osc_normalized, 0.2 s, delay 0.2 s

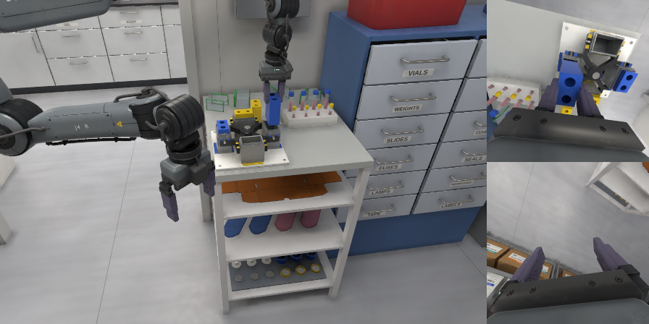R 463 14 176, 0 0 -100, 0 100 0, 94. L 297 517 191, -1 -1 -100, -64 -77 1, 36. Base. Camera 915 -310 679, -54 60 -59, 74 67 -1

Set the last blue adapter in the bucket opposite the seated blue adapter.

[0.000, 0.000, 0.000, 0.000, 0.000, 0.000, -1.00, -0.002, 0.002, -0.001, -0.003, 0.006, -0.001, 1.00, 0.000, 0.000, 0.000]
